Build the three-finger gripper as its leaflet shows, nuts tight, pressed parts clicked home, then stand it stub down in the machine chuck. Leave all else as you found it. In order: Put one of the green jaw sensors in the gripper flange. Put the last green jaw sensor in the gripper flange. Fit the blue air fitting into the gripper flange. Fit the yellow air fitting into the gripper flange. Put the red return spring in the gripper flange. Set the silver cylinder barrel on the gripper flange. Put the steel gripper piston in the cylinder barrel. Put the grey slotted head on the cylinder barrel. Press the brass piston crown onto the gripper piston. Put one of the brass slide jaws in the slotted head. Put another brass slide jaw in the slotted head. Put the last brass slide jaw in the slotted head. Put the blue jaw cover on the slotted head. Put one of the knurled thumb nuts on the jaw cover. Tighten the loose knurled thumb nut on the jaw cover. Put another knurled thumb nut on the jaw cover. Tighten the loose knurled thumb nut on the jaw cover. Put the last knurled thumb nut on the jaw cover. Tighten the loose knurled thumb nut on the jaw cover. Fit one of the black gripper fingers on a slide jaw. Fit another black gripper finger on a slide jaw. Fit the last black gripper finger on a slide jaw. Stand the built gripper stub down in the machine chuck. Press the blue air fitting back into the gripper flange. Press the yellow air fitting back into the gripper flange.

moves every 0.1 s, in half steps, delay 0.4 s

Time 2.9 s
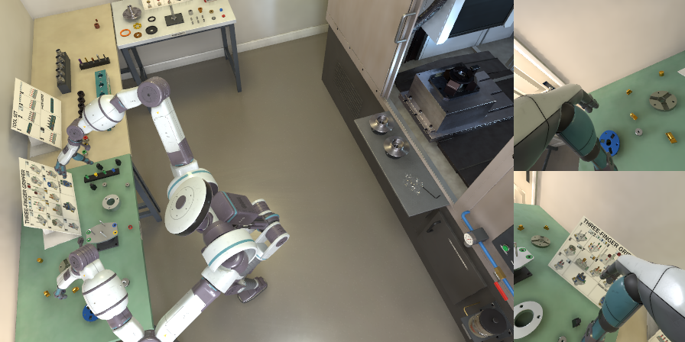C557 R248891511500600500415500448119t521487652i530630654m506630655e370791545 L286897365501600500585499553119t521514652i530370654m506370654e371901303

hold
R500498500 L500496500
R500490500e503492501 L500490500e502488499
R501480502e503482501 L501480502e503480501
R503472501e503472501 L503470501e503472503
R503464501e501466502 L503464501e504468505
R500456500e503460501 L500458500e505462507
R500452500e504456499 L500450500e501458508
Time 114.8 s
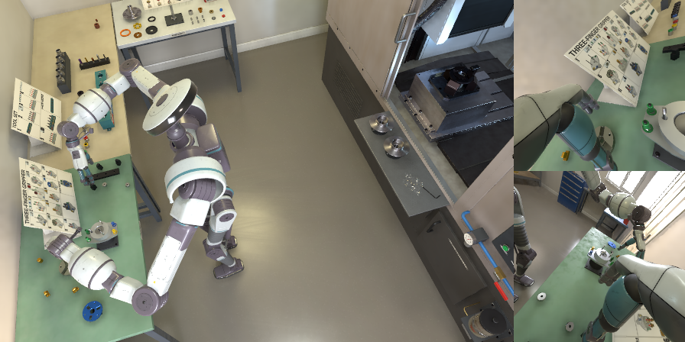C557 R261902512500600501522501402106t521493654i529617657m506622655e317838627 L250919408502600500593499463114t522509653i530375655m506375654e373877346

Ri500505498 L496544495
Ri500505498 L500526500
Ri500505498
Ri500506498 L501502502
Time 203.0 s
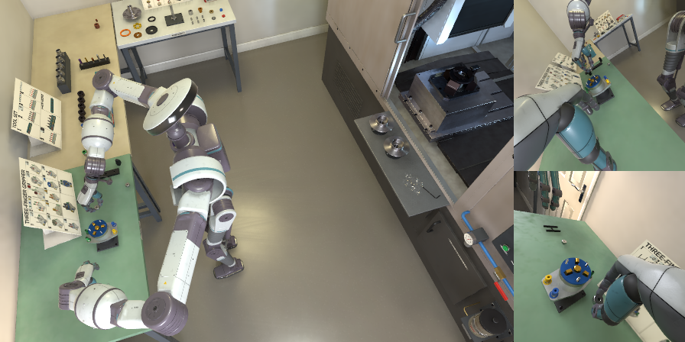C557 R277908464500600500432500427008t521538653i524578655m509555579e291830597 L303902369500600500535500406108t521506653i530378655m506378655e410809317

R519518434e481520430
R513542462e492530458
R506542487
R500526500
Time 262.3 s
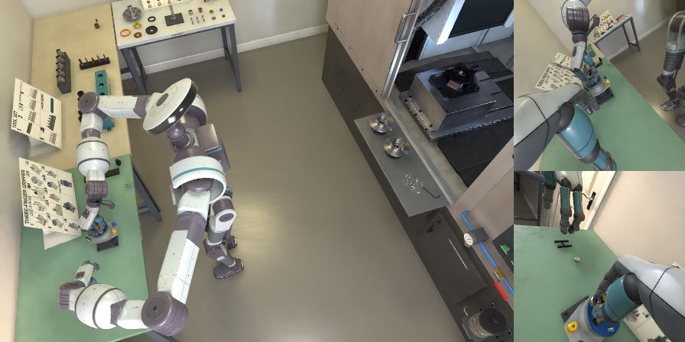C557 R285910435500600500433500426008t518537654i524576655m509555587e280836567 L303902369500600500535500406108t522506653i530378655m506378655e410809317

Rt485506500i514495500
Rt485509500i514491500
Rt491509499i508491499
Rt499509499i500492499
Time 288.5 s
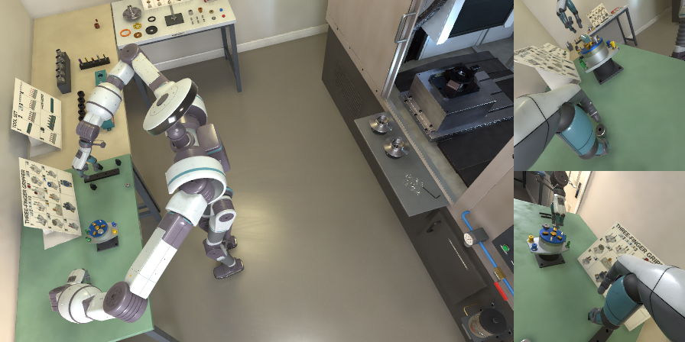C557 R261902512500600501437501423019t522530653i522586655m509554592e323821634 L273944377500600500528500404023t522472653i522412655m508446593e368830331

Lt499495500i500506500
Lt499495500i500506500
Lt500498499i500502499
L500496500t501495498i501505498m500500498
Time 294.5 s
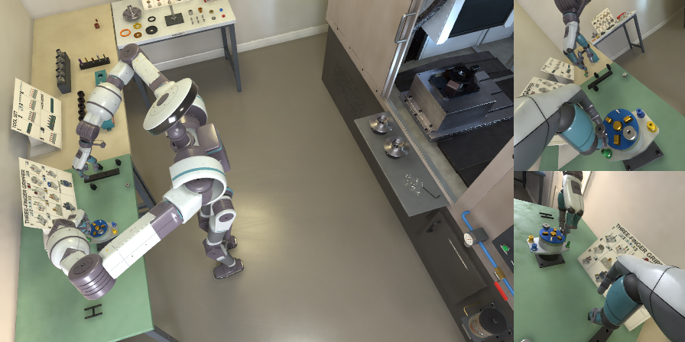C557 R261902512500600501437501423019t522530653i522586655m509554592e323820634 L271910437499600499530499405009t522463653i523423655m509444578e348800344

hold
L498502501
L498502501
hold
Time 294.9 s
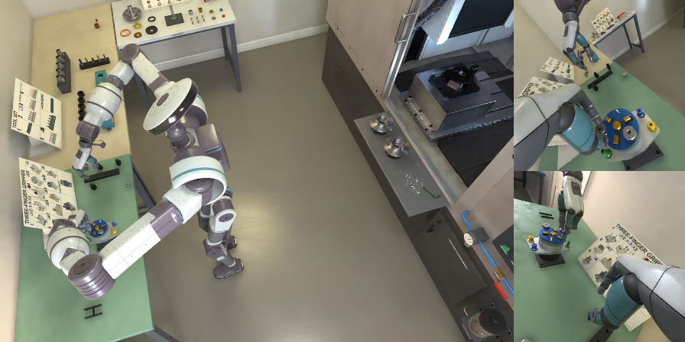C557 R261902512500600501437501423019t522530653i522586655m509554592e323820634 L271910437499600499530499405009t522463653i524423655m509444578e347800345

L500502500
hold
hold
hold
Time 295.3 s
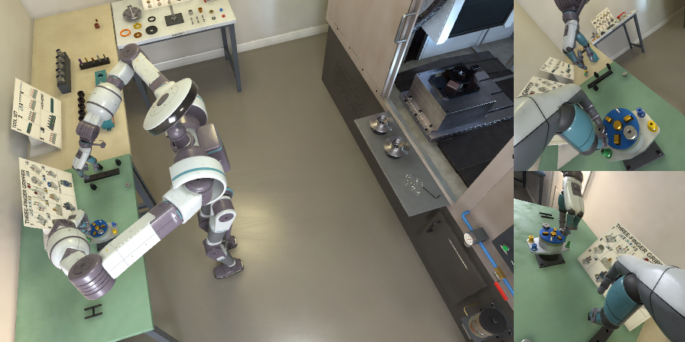C557 R261902512500600501437501423019t522530653i522586655m509554592e323820634 L271911437499600499530499405009t522463653i524423655m509444578e347800345

Lt501493498m500500501
Lt500501500i500499500m500500502
Lt500505500i500495500m500500503
Lm500500503
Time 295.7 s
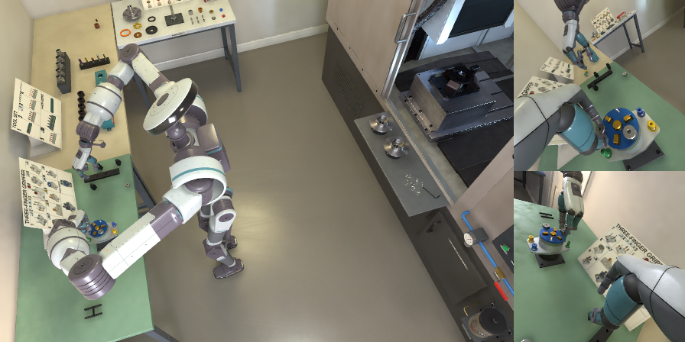C557 R261902512500600501437501423019t522530653i522586655m509554592e323820634 L271911437499600499530499405009t522463653i524423655m509444578e347800345

Lm500500503
Lm500500503
hold
Lt500498500i500503500m500500502
Lt501493499i501507499
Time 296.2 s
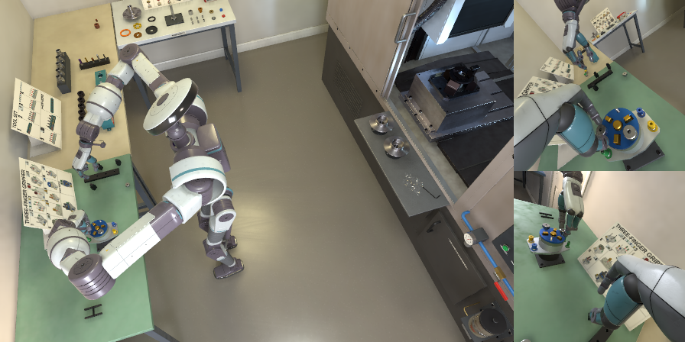C557 R261902512500600501437501423019t522530653i522586655m509554592e323820634 L271911437499600499530499405015t522467653i524419655m509444581e347800345

Lt501489498i501511498
Lt499489498i502511498m500500501
Lt498490498
Lt497490498i503508498m500500501
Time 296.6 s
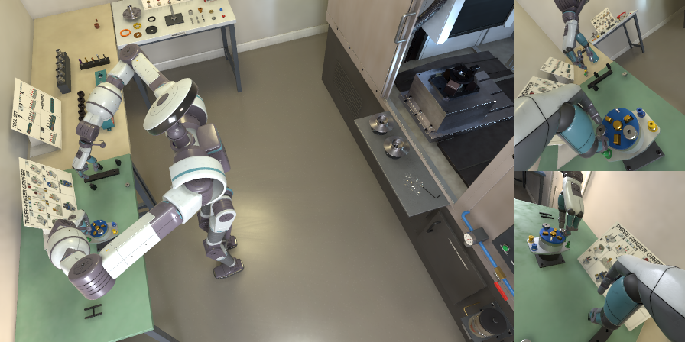C557 R261902512500600501437501423019t522530653i522586655m509554592e323820634 L271911437499600499530499405016t522468653i524418655m509444584e347800345

Lt496490499i503509498
L500500500t496489499i505509498m500500501
Lt495487498i505510497
Lt495486498i505511498
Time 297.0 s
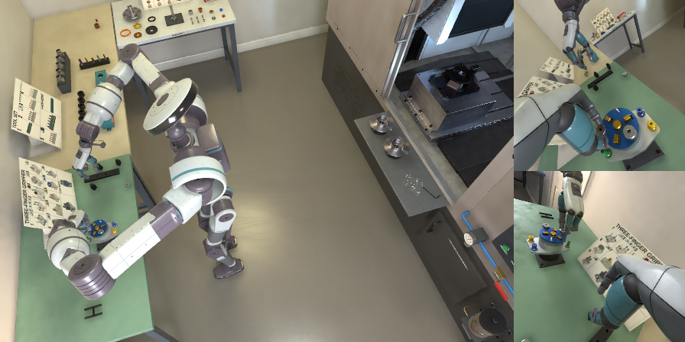C557 R261902512500600501437501423019t522530653i522586655m509554592e323820634 L271911437499600499530499405009t522464653i525424655m509444585e347801345

Lt497486498i504511497
Lt498486499i502511498
Lt496495500i503503500
Lt496498499i504500500
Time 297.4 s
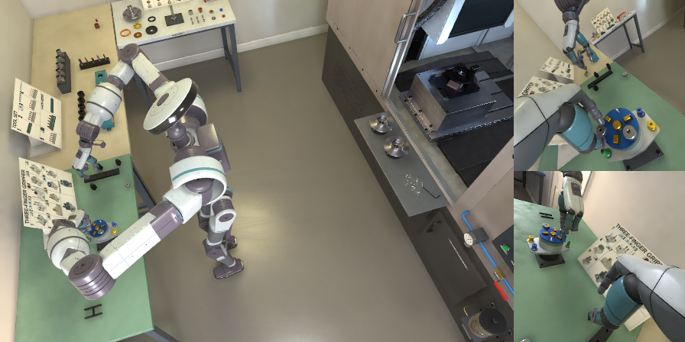C557 R261902512500600501437501423019t522530653i522586655m509554592e323820634 L271911437499600499530499405007t515462654i530425655m509444586e347800344

Lt496500499i505498500
Lt498502499i502496499
Lt504507500i496493500
Lt512509500i489491500
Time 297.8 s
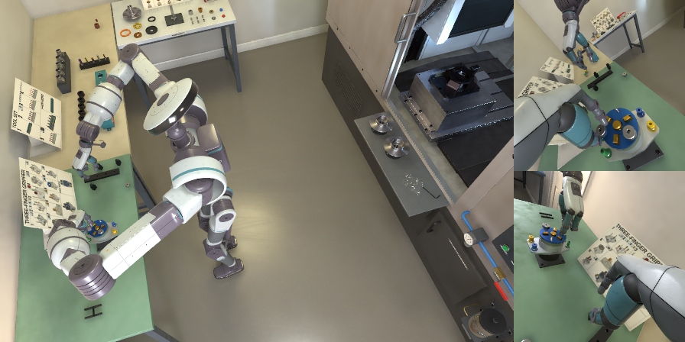C557 R261902512500600501437501423019t522530653i522586655m509554592e323820634 L271911437499600499530499405001t507458654i537430655m509444586e347800344

Lt516508500i485493500
Lt513504500i488497500
Lt507498499i493504499
Lt503491499i498509499
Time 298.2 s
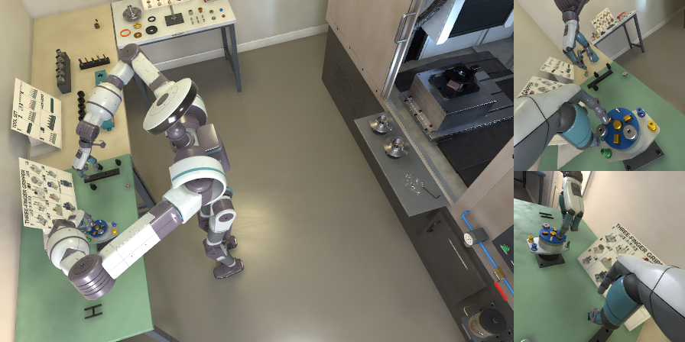C557 R261902512500600501437501423019t522530653i522586655m509554592e323820634 L271911437499600499530499405004t505459653i540426654m509444586e347800345

Lt502489498i501511498
Lt499490498i501509498
Lt498490498i502509498
Lt497490498i504509498
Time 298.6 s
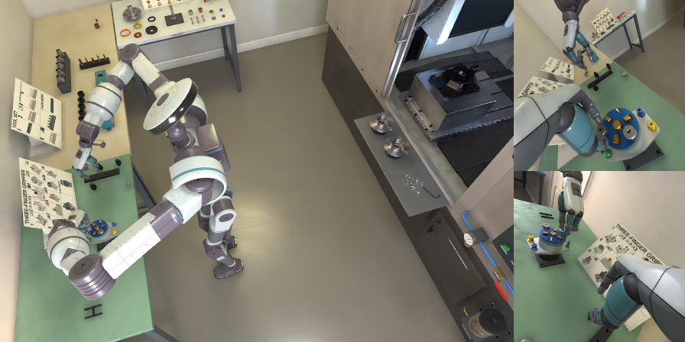C557 R261902512500600501437501423019t522530653i522586655m509554592e323820634 L271911437499600499530499405014t521466653i524420655m509444586e347800345

Lt496489498i505509498
Lt496488498i506510497
Lt496487498i506511497
Lt496486499i504511498
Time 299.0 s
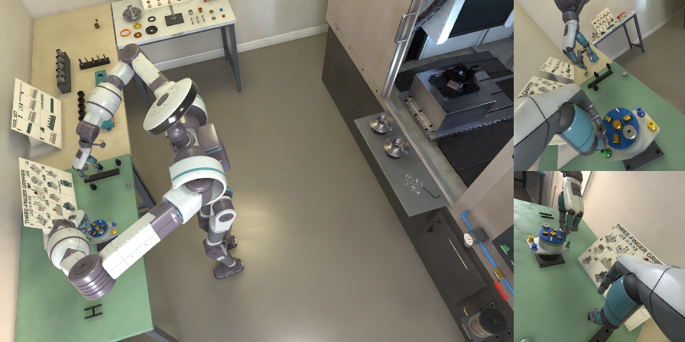C557 R261902512500600501437501423019t522530653i522586655m509554592e323820634 L271911437499600499530499405009t521464653i524424654m509444586e347800344

Lt498486499i503511498
Li501511498
Lt496497500i503501500
Lt495500500i504498500
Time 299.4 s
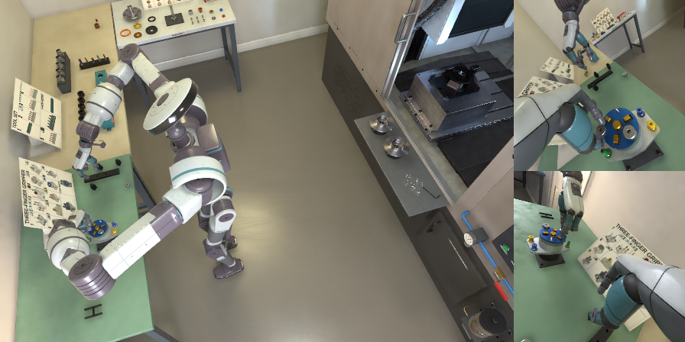C557 R261902512500600501437501423019t522530653i522586655m509554592e323820634 L271911437499600499530499405006t514461653i532426655m509444586e347800344

Lt496501500i503497500
Lt502505500i499494500
Lt510508500i492492500
Lt515509499i486491500
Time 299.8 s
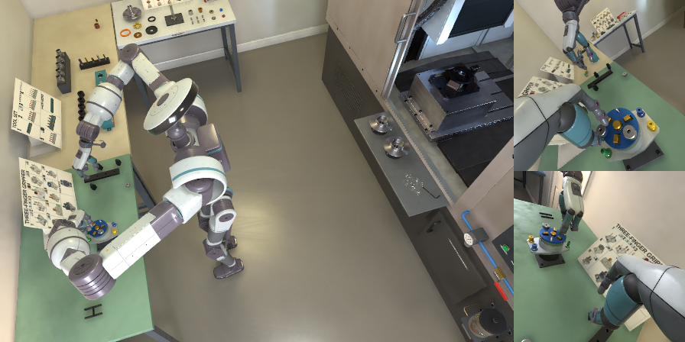C557 R261902512500600501437501423019t522530653i522586655m509554592e323820634 L271911437499600499530499405000t507457654i538431655m509444586e347800344

Lt515507499i486494500
Lt509501499i491500499
Lt505494499i497507499
Lt502489498i500511498
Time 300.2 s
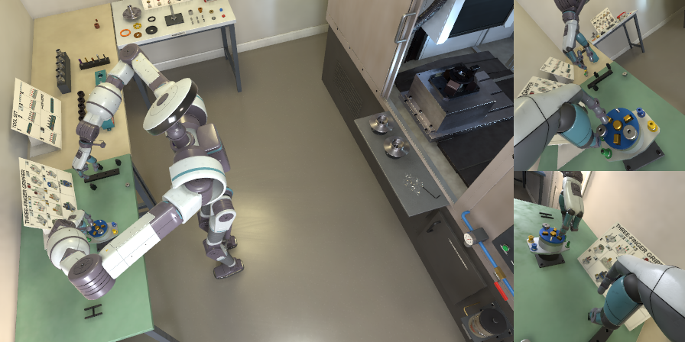C557 R261902512500600501437501423019t522530653i522586655m509554592e323820634 L271911437499600499530499405006t508461654i538424655m509444586e347800345

Lt499489498i501511498
hold
Lt497490498i503509498
Lt497490498i505509498
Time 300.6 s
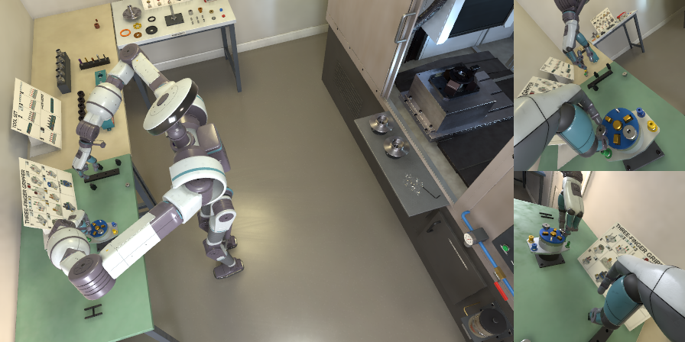C557 R261902512500600501437501423019t522530653i522586655m509554592e323820634 L271911437499600499530499405012t522465653i524421654m509444586e347800345

Lt495488499i506510498
Lt495487499i505510498
Lt496486498i505511497
Lt497486498i503511497
